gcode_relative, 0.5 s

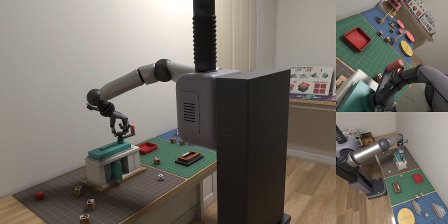R 532 -12 193, 0 0 -100, -13 -99 0, 27, tips 13 18 104, 20 59 105, 6 58 105, -8 34 55. Base. Camera -437 639 552, 69 -68 -23, -71 -70 -5

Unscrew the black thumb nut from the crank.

G91 G1 X1.5 Y-0.1 Z0.5 A0.0 B-0.1 C34.9 S9.5
M100 (thumb) 1.4 10.7 -2.8
M100 (index) -0.8 -3.8 -1.6
M100 (middle) -0.2 -3.2 -1.7
M100 (ring) 0.0 0.1 -2.6
